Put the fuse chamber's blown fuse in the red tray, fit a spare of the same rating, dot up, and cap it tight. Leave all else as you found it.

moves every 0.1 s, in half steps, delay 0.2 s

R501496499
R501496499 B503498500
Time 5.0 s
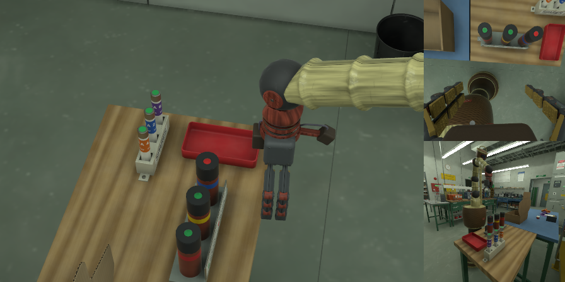C550 R527770450500600500510500600132e607660399

B511493500
B522486500
B530481500
B534479500
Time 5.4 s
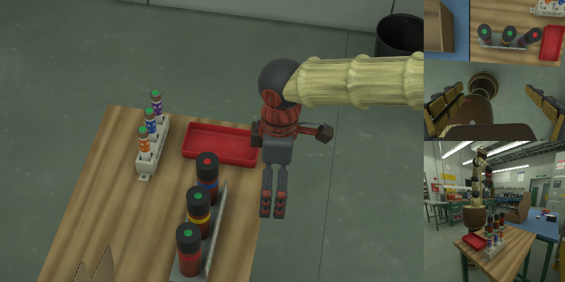C550 R525770452500600501510499600132e605660400

B533479500
B528482500
B518489500
hold
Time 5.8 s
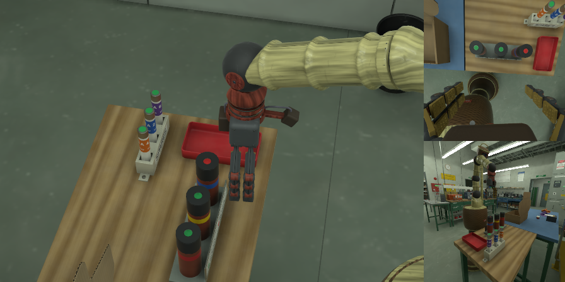C550 R511771462501600500510500600132e593660409

hold
hold
hold
hold
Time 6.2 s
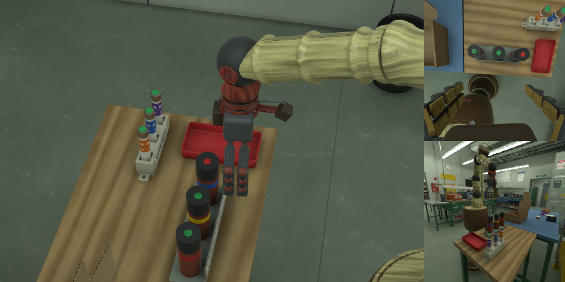C550 R510770463500600501510500600132e591659412

R496476507500514500497
R498454510500534500489
R494454520500566500500
R487482529500596500481
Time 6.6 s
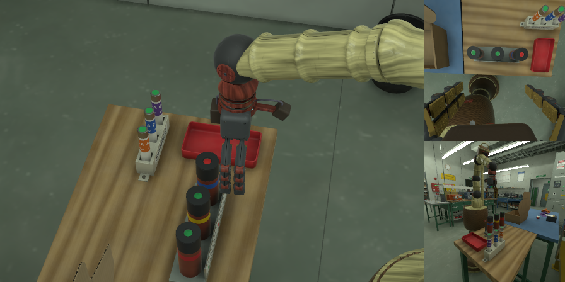C550 R508768465500600500516500599132e590660412

R479506539500612500500
R479520542500616500479
R481530541500616500500
R482532539500616500488
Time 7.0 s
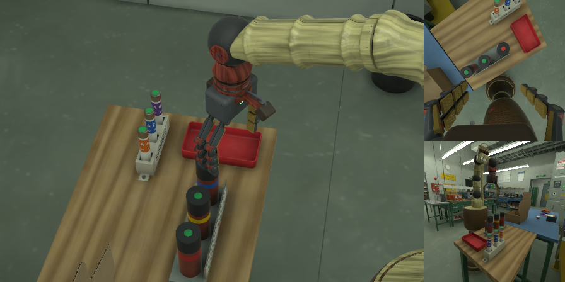C550 R505765471500600500573500568113e587660415

R484538538500614500500
R482540536501614501487
R482544536503616500500
R482544536503616500487
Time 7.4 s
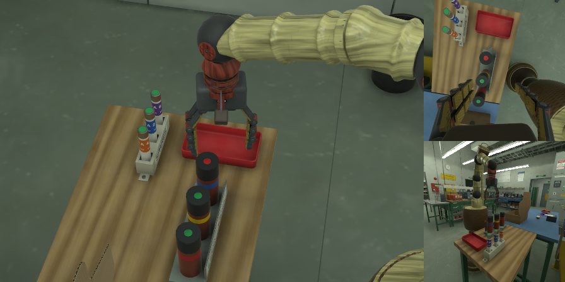C550 R501773479501600499600499494096e579663422

R484546535500616500500
R482546534501616501489
R484548532501616501500
R485548531503614500492
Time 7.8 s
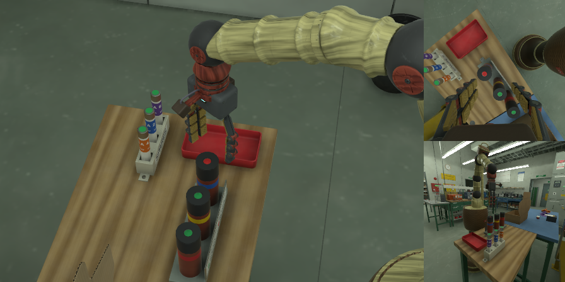C550 R497782487500600499564499423080e572668429

R487550527503610500500
R488548522501604501497
R494542514501582501500
R498530507501556501500
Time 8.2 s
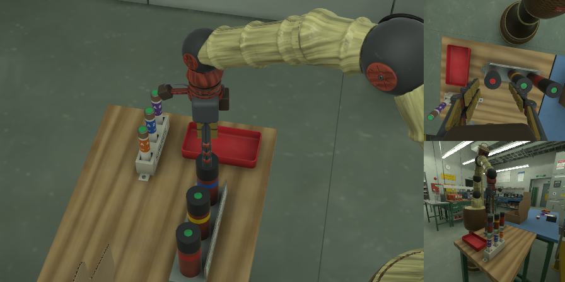C550 R494793494501600500490500400069e565673435

R500514500501528501500
hold
R503496497500502500500
hold
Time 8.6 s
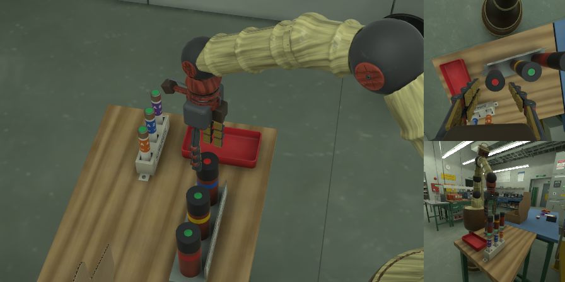C550 R493799495500600500456500410068e562676438

hold
R504520496500498500496
R509544492
R507556490
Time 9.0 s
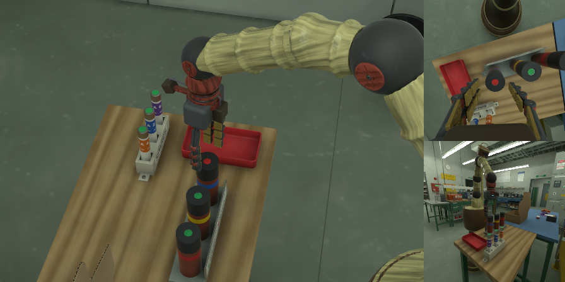C550 R493799495500600500456500410068e562676438

R503544494
R503524497
hold
hold
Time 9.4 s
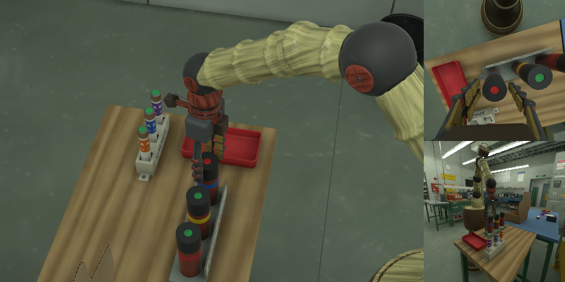C550 R493809495500600499457499410065e559679441

R503494497501500501476
hold
hold
hold
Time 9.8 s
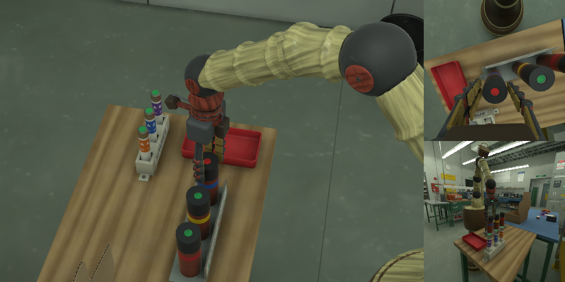C550 R494809495500600500457500410058e559679441

hold
hold
hold
hold
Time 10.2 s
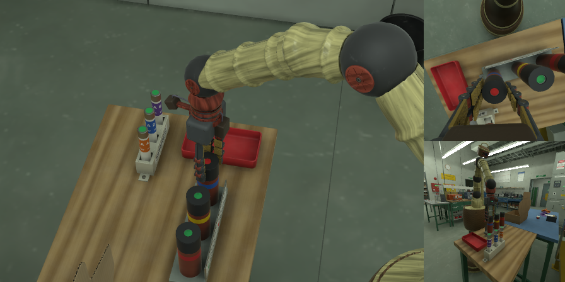C550 R494809494500600500457499410050e559679441

R501496499501452499500
R501496499500402500500
R501496499500372500500
R503496500501370501500
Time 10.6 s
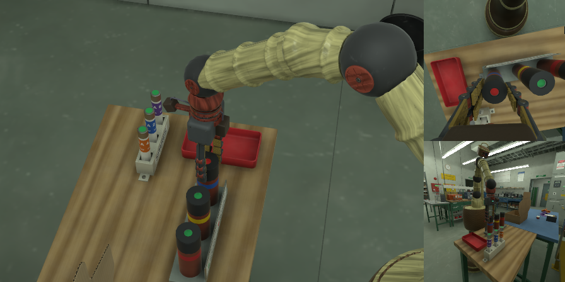C550 R494809494500600500475500403050e559679441

R503496500501370501500
R503496500500370503500
R503496500500370503500
R501496501501372501500
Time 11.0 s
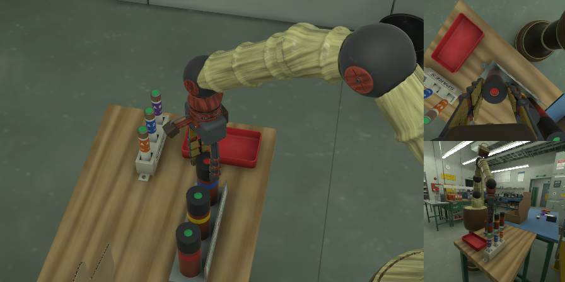C550 R494809494500600500561500420050e559679441

R501496501501372501500
R501496501501372501500
R501496501501372501500
R501496501500372503500
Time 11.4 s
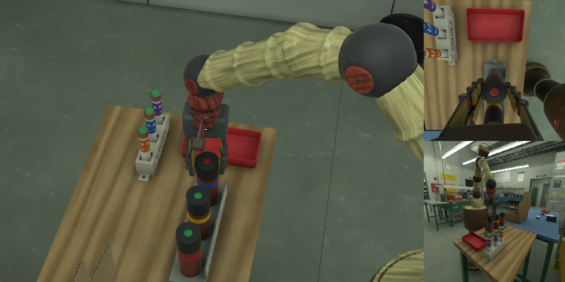C550 R494809494500600499600500497050e559680441

R501496501500370503500
R500496500500370503500
R499496501500372503500
R499496501500372503500
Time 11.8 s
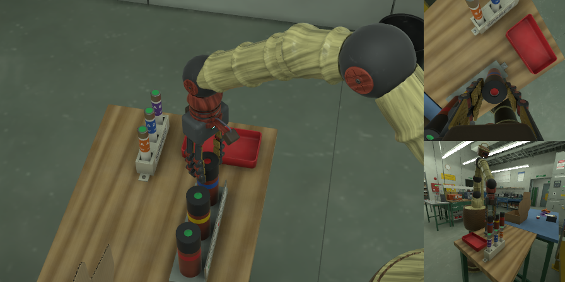C550 R494809494501600500564499576050e559680440

R499496501497372503500
R500496500497372503500
R500496500497370503500
R500496500497370503500
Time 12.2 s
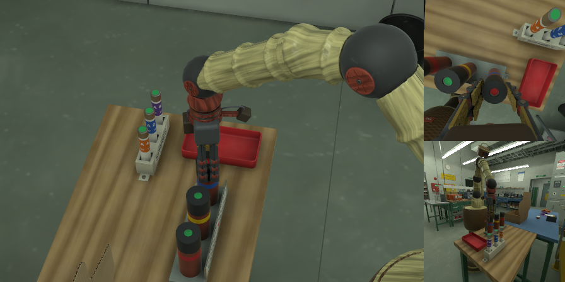C550 R494809494501600501481499598050e559680440

R500496500497372500500
R499496499499372499500
R499496499500372500500
R499496499500372500500
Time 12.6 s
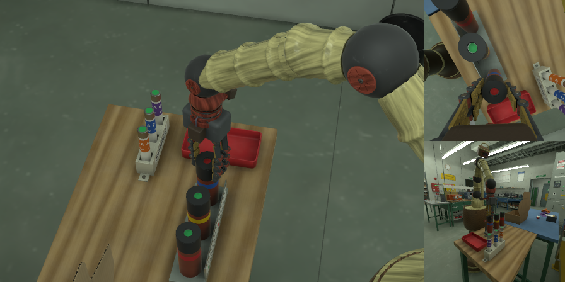C550 R494809494500600500412500547050e560679440

R501496499500372500500
R501496499500380500500
R501496499500420500500
R501496499500466500500
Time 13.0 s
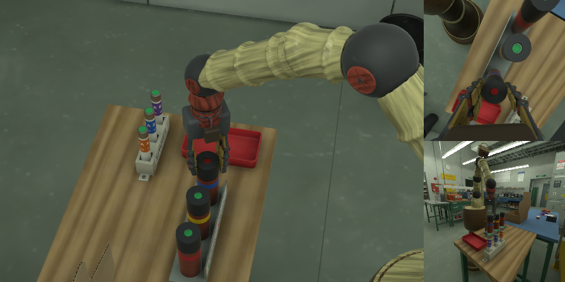C550 R494809494500600500408500461050e560679440

hold
hold
R501496499500500500514
hold
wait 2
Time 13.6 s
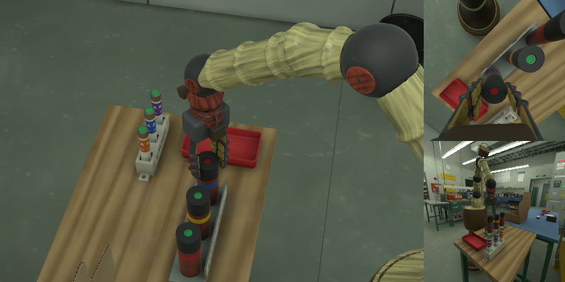C550 R494809494500600500421500439050e560679440

hold
hold
R502498496500510500500
R502498496500550500500
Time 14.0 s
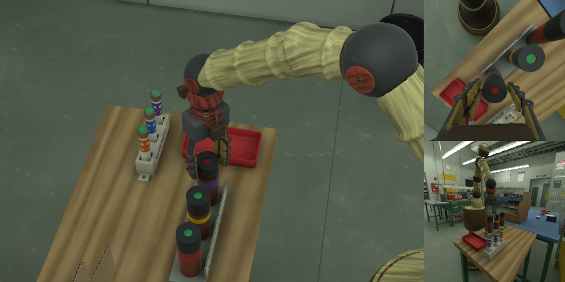C550 R494809495500600500421500439064e560679440

R503498497500594500500
R501496499501622499500
R501496499501628499500
R501496499500628500500
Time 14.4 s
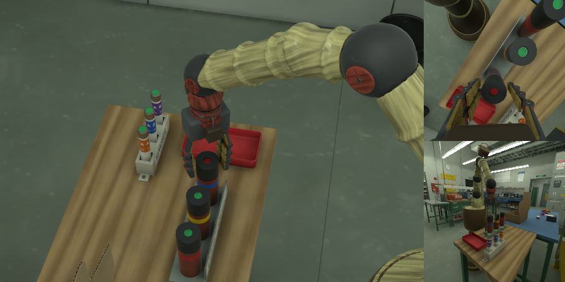C550 R493809494500600500405500468064e560679440

R503496497500626500500
R503496497500626500500
R503496497501626499500
R501496499500628500500
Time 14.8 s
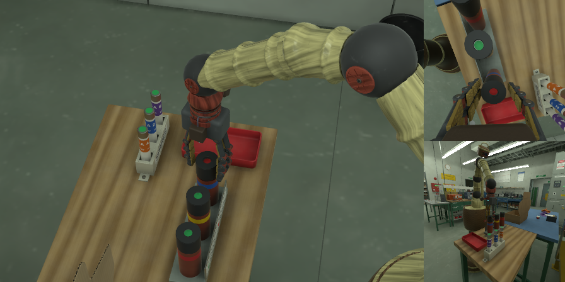C550 R494809495500600500415500553064e560679440

R501496499500628500500
R501496499500628500500
R503496497500626500500
R503496497500626500500
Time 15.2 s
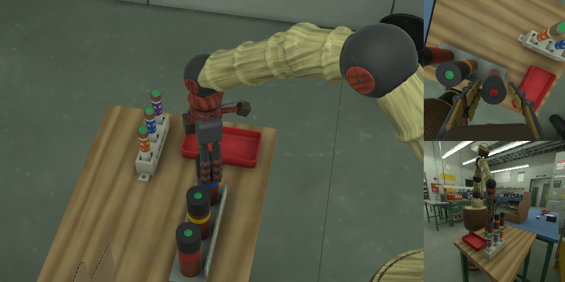C550 R494809495500600500488500599064e560679440

R503496497499626499500
R501496499499628499500
R501498499500620500476
R501496499500578500500
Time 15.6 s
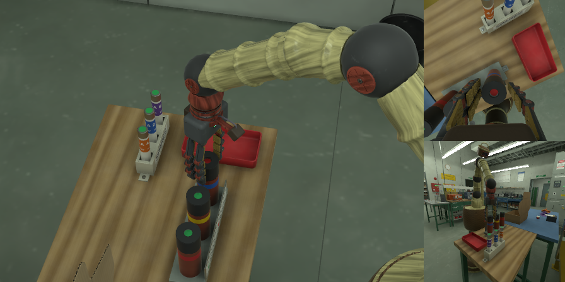C550 R494809494500600500569500573064e560680440

R503496497500532500500
hold
hold
hold
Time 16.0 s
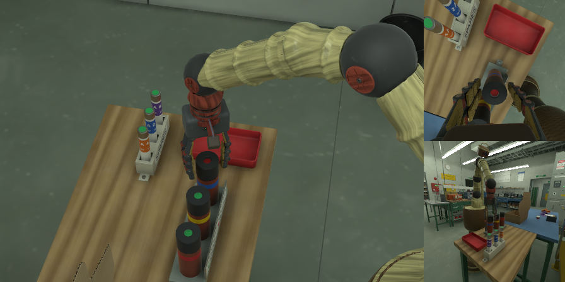C550 R494809495500600499597500524064e560680440

hold
hold
hold
hold
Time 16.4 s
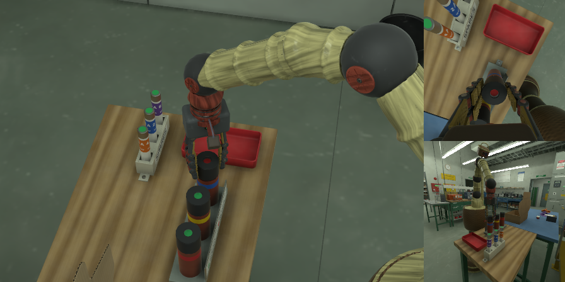C550 R494809495500600499597500524050e560680440

R500496497500492500500
R500496497500450500500
R500496497501404501500
R502496496501378501500
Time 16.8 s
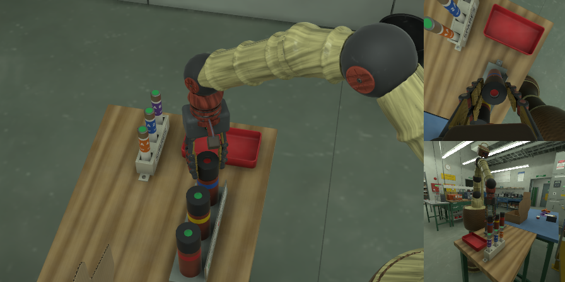C550 R494809495500600499597500525050e560680440

R503496497501374501500
R503496497500374500500
R503496497500372500500
R503496497500372500500
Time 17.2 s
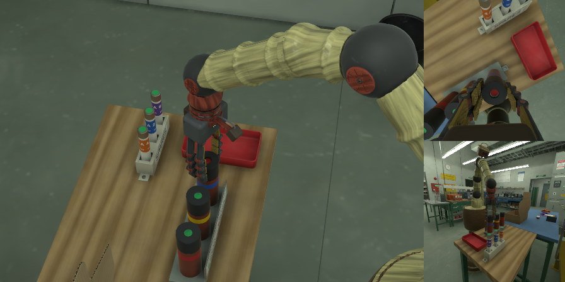C550 R493809494500600500554500584050e560680440

R504496499500372500500
R503496500499374501500
R503496500500374500500
R503496500500372500500
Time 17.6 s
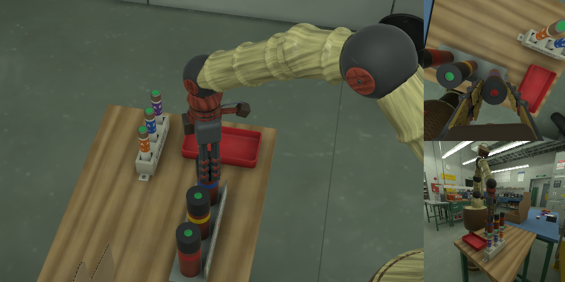C550 R493808494500600500469500595050e560679440

R501496501500372500500
R501496501500372500500
R501496501500372500500
R501496501501372501500
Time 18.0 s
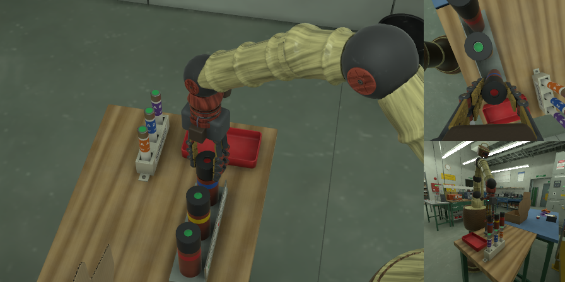C550 R494808494500600500407500536050e560679440

R500496503501382501500
R500496503501422501500
hold
R500496503501494501500
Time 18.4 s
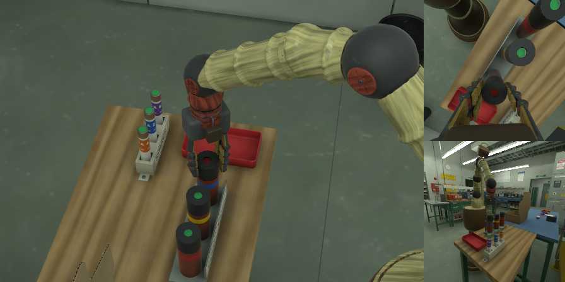C550 R494808494500600500412500452050e560680440

hold
hold
R500496503501502501514
hold
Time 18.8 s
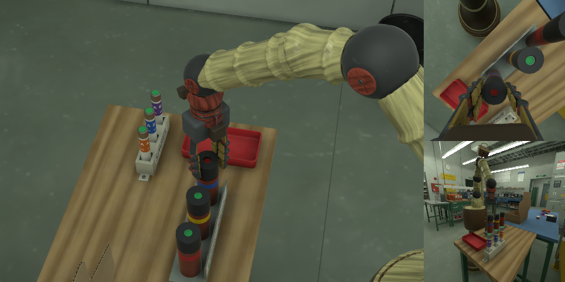C550 R494808494501600500420500439050e560680440

hold
hold
hold
hold
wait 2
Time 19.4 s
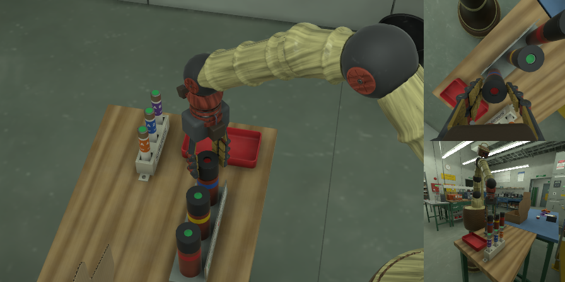C550 R494808495500600500420500440060e560680440

R502496496500526500500
R500496497500570500500
R501496499500606500500
R501496499500622500500
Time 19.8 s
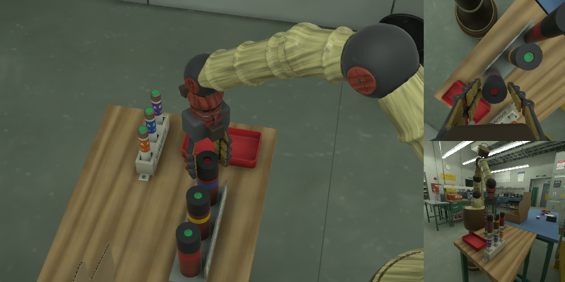C550 R494808494500600500414500449064e560679440

R503498497500624500500
R503498497500622500500
R503496497501622499500
R503496497501622499500
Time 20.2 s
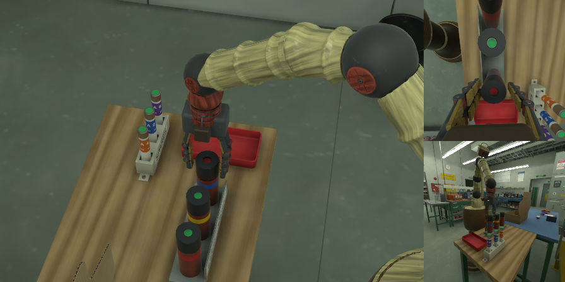C550 R494808494500600500405500530064e560680440

R500496497500622500500
R502496496500622500500
R501496499500624500500
R503496497500624500500
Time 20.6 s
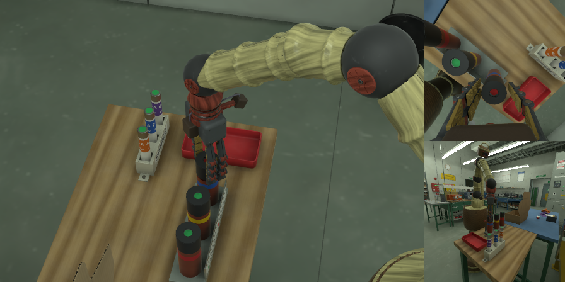C550 R493808494500600500460500591064e560680440

R503496497500622500500
R503496497500622500500
R503496497500622500500
R501496499500622500500
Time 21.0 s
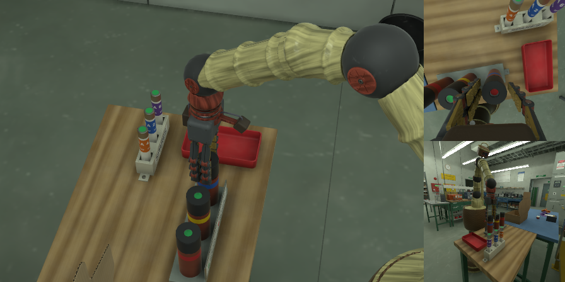C550 R494808494500600500543500590064e560679440

R503496497499598499476
R503496497500552500500
Re487496507
R503496497500500500500
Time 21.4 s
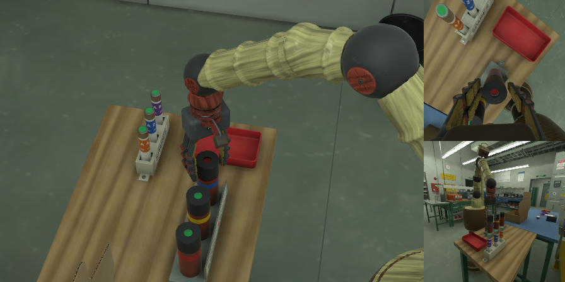C550 R494808494500600500593500537064e560680440

hold
R501498499
hold
hold
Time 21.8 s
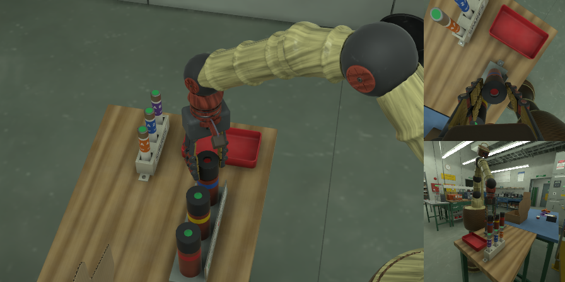C550 R494808494500600500593500535051e560679440

hold
hold
R501496499500474500500
R501496499501428501500
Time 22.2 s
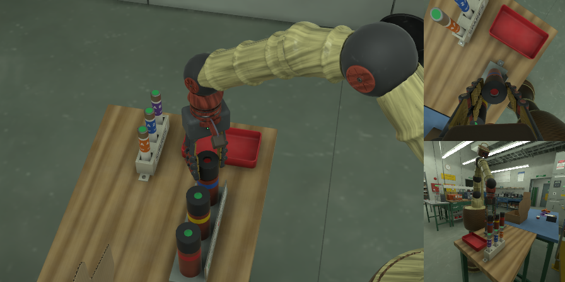C550 R494808494500600500593500535050e560679440

R501496499501392501500
R501496499500380500500
R501496499500378500500
R501496499499378501500
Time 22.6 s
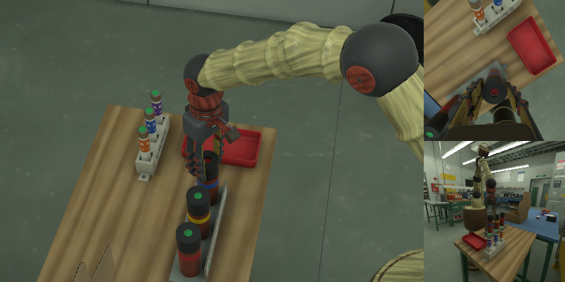C550 R494808494500600500563500578050e560679440

R501496499499376501500
R501496499499376501500
R501496499499378501500
R501496499499378501500
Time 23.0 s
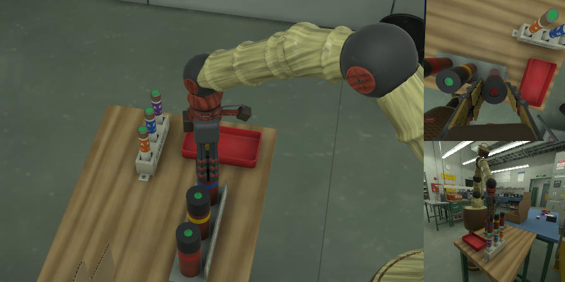C550 R494808494501600500483500598050e560679440

R501496499499378501500
R501494499500378500500
R501492499500378500500
R501490499500376500500
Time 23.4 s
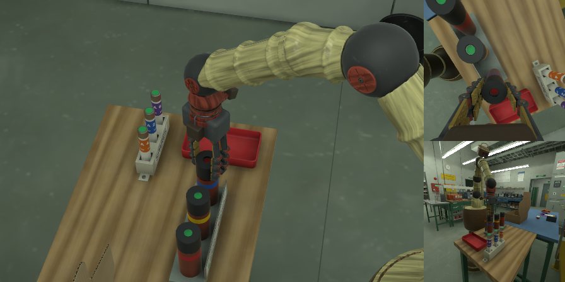C550 R494808494500600500415500552050e560679440

R501488499500376500500
R501488499500376500500
R501488499500404500500
R501488499500448500500
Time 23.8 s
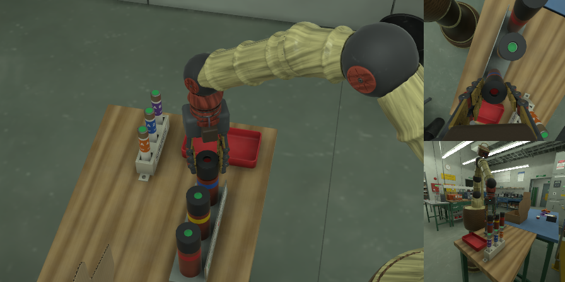C550 R494808494500600500405500469050e560679440

hold
hold
hold
hold
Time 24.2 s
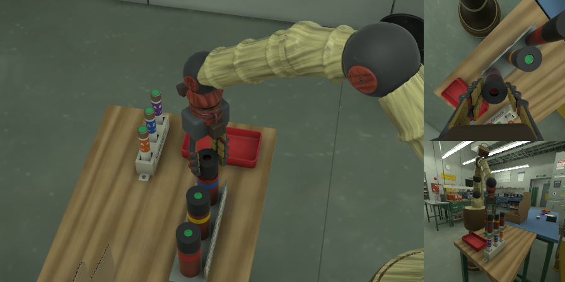C550 R494807494500600500421500439050e560679440

hold
R504494496
R504492496
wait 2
R502496496
